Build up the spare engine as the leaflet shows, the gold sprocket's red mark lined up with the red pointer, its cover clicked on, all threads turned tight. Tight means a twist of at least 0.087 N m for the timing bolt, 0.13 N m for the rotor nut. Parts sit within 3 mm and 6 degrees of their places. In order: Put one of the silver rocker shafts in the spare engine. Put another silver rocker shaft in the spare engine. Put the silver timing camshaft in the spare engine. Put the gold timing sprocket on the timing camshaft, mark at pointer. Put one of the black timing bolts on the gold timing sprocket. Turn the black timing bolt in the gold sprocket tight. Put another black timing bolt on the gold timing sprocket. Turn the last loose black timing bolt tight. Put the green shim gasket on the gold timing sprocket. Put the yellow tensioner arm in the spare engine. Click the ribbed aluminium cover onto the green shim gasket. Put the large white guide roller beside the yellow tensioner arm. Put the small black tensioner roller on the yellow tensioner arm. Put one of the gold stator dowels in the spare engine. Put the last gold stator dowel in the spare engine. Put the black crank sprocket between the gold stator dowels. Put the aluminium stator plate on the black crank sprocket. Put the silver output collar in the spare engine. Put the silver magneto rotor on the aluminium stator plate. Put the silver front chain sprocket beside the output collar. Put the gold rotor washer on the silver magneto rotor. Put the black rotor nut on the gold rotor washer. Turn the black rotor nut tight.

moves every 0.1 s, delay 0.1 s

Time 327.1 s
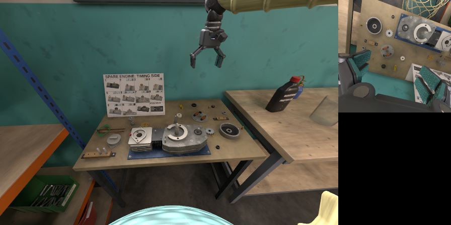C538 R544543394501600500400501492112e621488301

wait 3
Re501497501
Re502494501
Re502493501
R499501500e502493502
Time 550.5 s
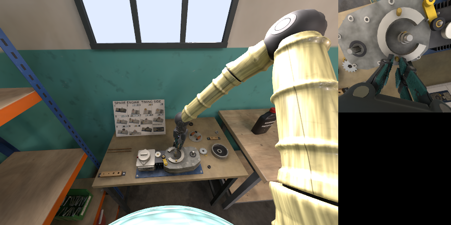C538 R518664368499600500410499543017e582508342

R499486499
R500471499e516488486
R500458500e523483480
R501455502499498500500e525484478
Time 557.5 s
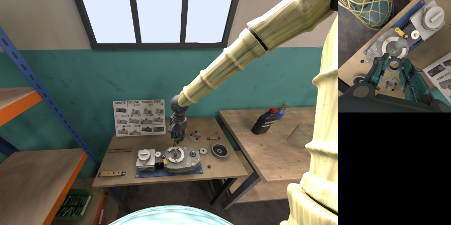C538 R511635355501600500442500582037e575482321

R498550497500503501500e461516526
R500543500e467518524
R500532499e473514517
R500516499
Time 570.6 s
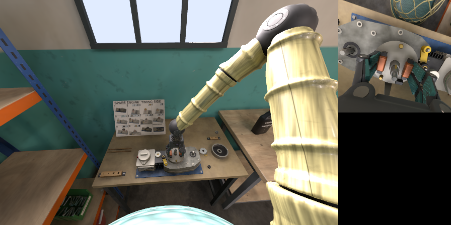C538 R510664354500600500400500493081e576507342

hold
hold
hold
hold
hold
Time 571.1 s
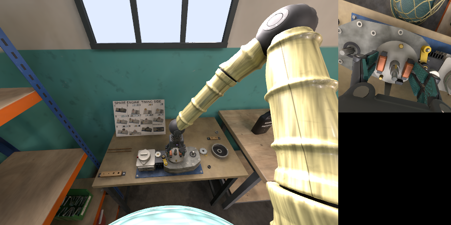C538 R510664354500600501400500493087e576506342

hold
R499486500
R500471500e520487486
R504459502500499500500
R511456506499499500460
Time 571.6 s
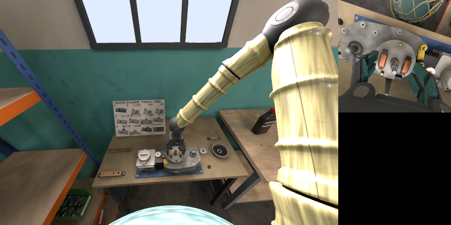C538 R511656354500600501400500493087e583501337

R524466517499499500460e545493478
R536481526500498500460e550505484
R543492530500498500468e548512488
R545497532500498500500e542514489
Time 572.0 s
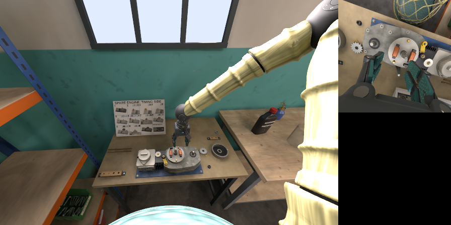C538 R522644362500600501400500490046e603502329

R544499531e537515490
R544500531500498499500e534515490
R543500531500498499500e531515491
R544501531500498499500e529515491
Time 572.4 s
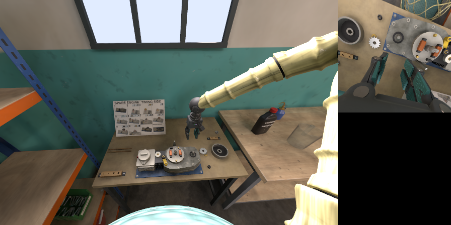C538 R541643376499600500401499487044e620508324

R544500530e526515491
R543500530500498499500e524515492
R543500530e522515493
R544501531501498500500
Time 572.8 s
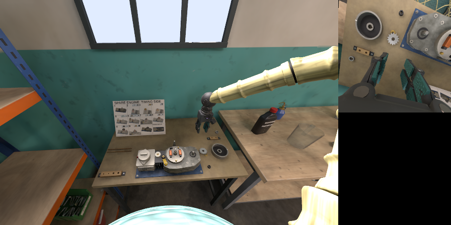C538 R560643389500600499401499485044e631516321

R544500532501498500500
R543499531500498499500e515515497
R542500530500498499500e514516498
R543502530501498499500e511515499
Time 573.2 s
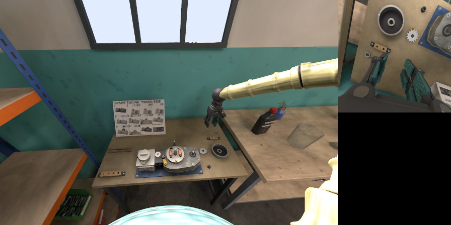C538 R579644403499600499402499482044e638523319

R542509530501498499500e508517503
R539518528e506522508
R532530523501499500500
R524541518501498500500
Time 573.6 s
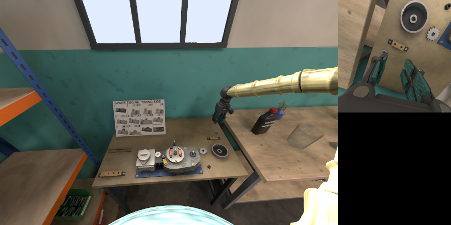C538 R597649415499600499402499479044e641532322

R516548512501498499500
R509550507501498499500e495526517
R503542503e497525514
R501532500501499500500
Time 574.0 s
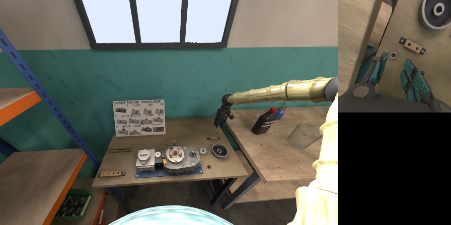C538 R604669420500600499403499476044e640544329

R499517500501499500500
hold
hold
hold
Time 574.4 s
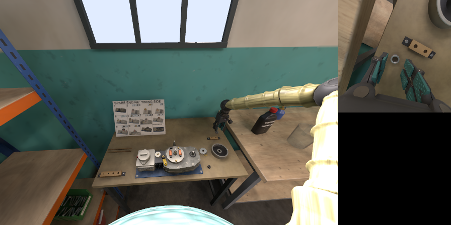C538 R604676420499600500403499475044e639546330

R500511498
R500521497500500499500
R500523498
R500517499
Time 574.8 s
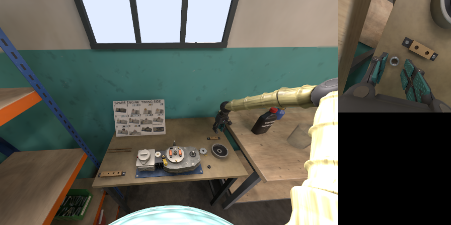C538 R604682419500600500403500475044e637548332

R500509499
R499502499
hold
R499500499500500500460
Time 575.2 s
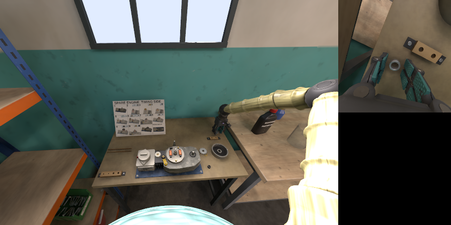C538 R604685419500600500403500475044e637550333

R500499500500500500460
R500499500500500500460
hold
hold
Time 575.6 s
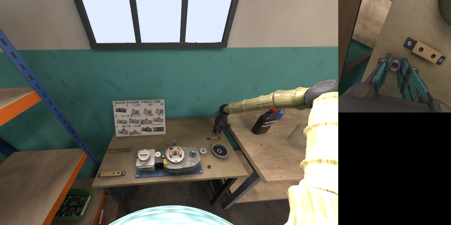C538 R604685419500600500403500475024e637550333

hold
R499486499500498500500e505495494
R497471497500496500500e508486488
R491458491500493500500e509478484
R484454484500491500500e509474481
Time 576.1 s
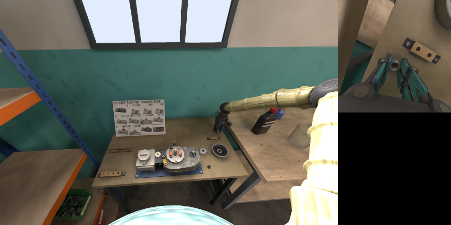C538 R603677418500600500404500471024e639544329

R475458477500490500500e507473481
R469466471499489500500e504475484
R465476466499489500500e502478487
R462483464499490500500e500482490
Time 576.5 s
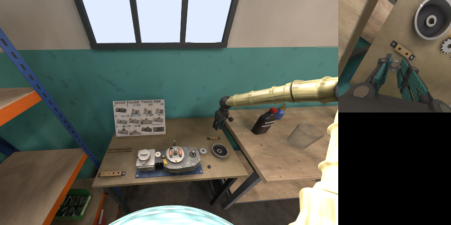C538 R593661408500600501410501457024e642533321

R461489462499490500500e497484493
R460492461499489500500e495486496
R460496461499489500500e493488499
R459499461499489500500e492489502
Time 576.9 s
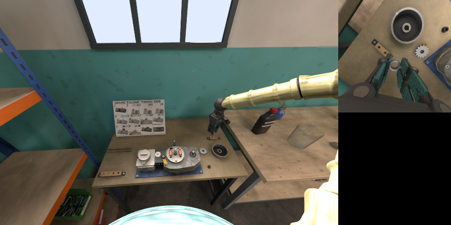C538 R576656391501600501418501443024e640526319

R459499462499489500500e489489505
R460499461500489500500e486489506
R460500461500490501500e484489507
R460500461499490501500e482490510
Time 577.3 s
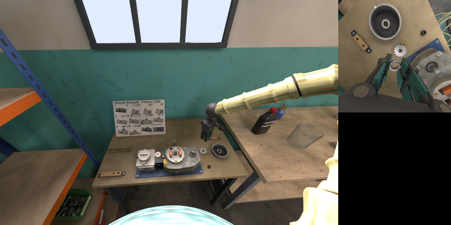C538 R559656374501600501428501431024e634521322

R460500462499489500500e479492513
R462501463499490500500
R471505472499493501500
R482508482500495501500
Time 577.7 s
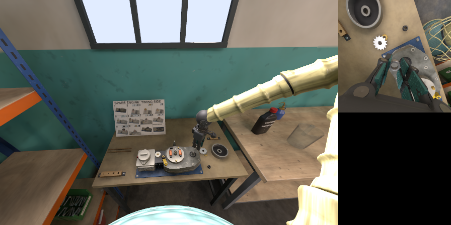C538 R543656358501600500439501421024e624517327

R492507492
hold
R499500500
hold
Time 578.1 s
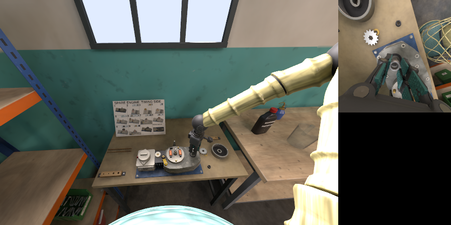C538 R540659355500600500442500419024e622517329

hold
R499501500
R498503500
R498505500
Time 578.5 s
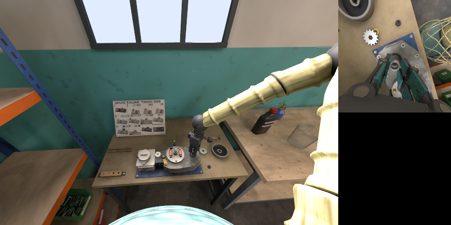C538 R539659355500600500441500419024e621518330

R499506500
R499506499
R500505499e500505503
R500500500
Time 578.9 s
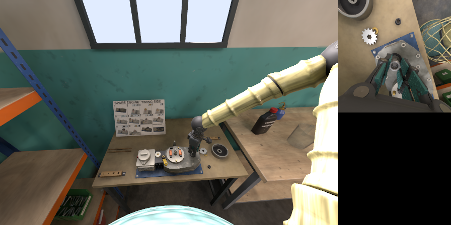C538 R539661355500600501441501419024e620519331

hold
R500500500
hold
hold
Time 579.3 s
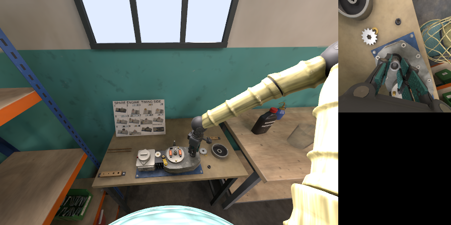C538 R539661355500600500441500419024e621519331

hold
hold
R500500500499500500500
hold
R500502500
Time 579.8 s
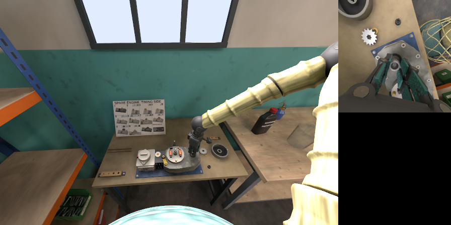C538 R539662355500600500441500419024e621519331

R500505500
R499506500
R499506500
R499505500
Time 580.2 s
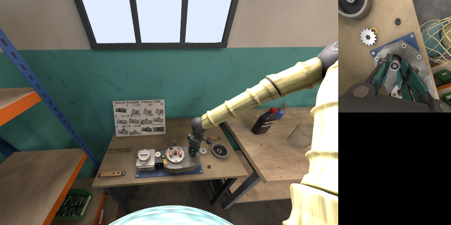C538 R539664355500600499441500419024e620520332

R499505500
R499506500
R499506500
R499506500
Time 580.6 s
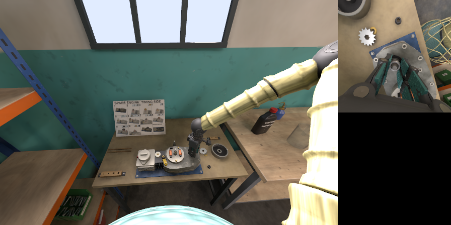C538 R539666355500600499441500419024e619521334

R499506500
R499504500
hold
hold
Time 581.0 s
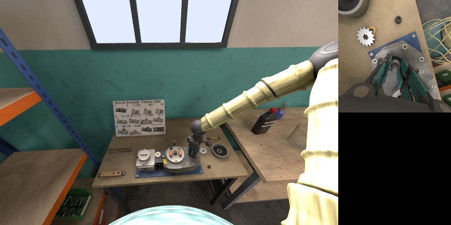C538 R539668355500600500441500419024e618522335

R499500500
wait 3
R499500500500500500510
R499500500500500500508
hold
hold
R500500500
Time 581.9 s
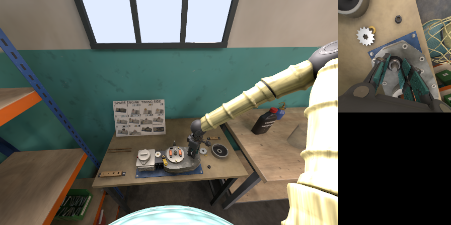C538 R539668355500600500441500419032e618522335

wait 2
R500486500
R501471500
R507464502e517483476
R517469504500502500513e525489473
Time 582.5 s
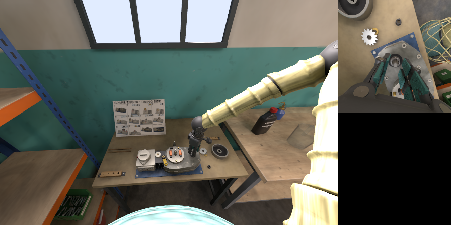C538 R541658356500600500441500419032e623517328

R533489509500504500500e530501476
R545510513499505499500e532513482
R549521515499506500500e531519484
R550523515500506500500e530519484
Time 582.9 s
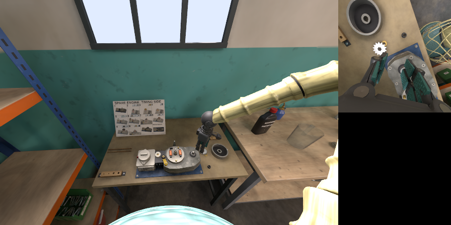C538 R558659361500600499436499423045e636520319

R550522514501506499500e528519484
R550521514501506499500e525519485
R549521514500505499500e523519485
R548521514500505499500e521518486
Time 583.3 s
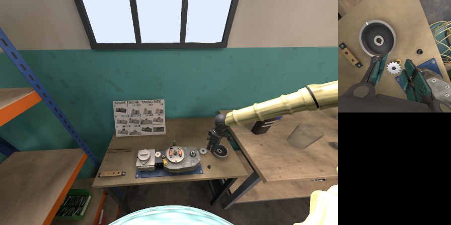C538 R579668367500600499430499429045e648529312

R540518511500505499500e516515489
R530513508500504499500
R516506504
hold
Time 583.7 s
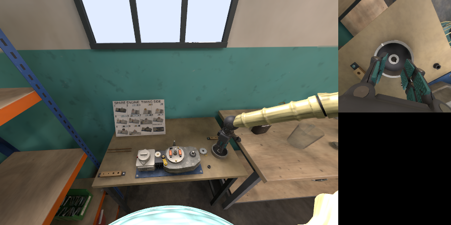C538 R593674371500600499426499433045e653534308

hold
R499500500501500500500
hold
hold
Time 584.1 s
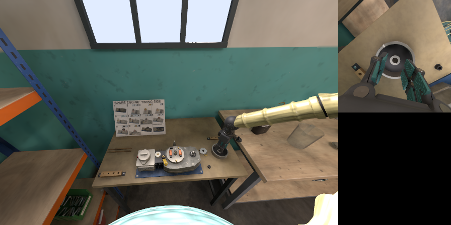C538 R593674371500600500426500433045e654534308

R499511500
R498522500
R499524500e495512514
R499519500500499500500e499512509
